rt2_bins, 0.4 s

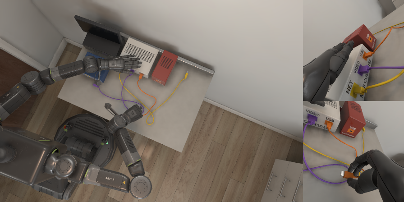R 360 -383 84, 3 4 -100, 83 -55 1, 9, tips 15 35 124, 24 60 125, 6 59 125, -10 43 56, -22 42 51. L 582 -249 68, 26 -34 -91, -38 83 -42, 29, tips 55 -104 75, 26 -143 97, 4 -153 102, -18 -145 97, -40 -123 85. Base. Camera 271 -523 1363, 14 5 -99, 35 -94 0

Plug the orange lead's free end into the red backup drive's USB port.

0 146 114 130 128 129 69 255 128 128 128 128 128 128 128 128 128 128 128 128 128 128 128 128 128 128 128 128 128 176 128 128 128 128 128 128 128 128 128 128 128 128 128 128 128 128 128 128
